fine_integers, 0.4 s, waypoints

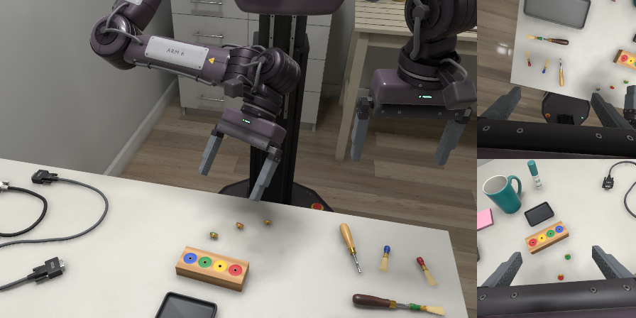R 521 -102 135, 58 -36 -73, -59 -81 -7, 110. L 578 149 254, 0 0 -100, 0 -100 0, 110. Camera 1053 -55 610, -78 -5 -62, -6 100 0
52114,-10194,13519,26325,-8996,10622,11000,57846,14860,25398,-31405,14,6,11000

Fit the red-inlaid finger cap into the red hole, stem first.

49501,-7253,13780,26277,-8497,9694,11000,57844,14852,25402,-31405,9,-14,11000
